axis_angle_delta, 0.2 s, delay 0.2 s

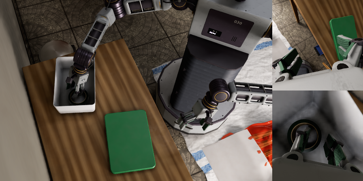R 620 -610 40, 31 -17 -93, -47 -88 0, 54. L 622 -7 153, 40 -18 -90, 48 -80 37, 112. Camera 1203 -102 1362, -47 -14 -87, -38 92 5

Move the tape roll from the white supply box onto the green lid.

right position: 0.0 0.0 -0.4; rotation: -0.25 -0.93 0.27 0.2
left position: 0.0 0.0 0.0
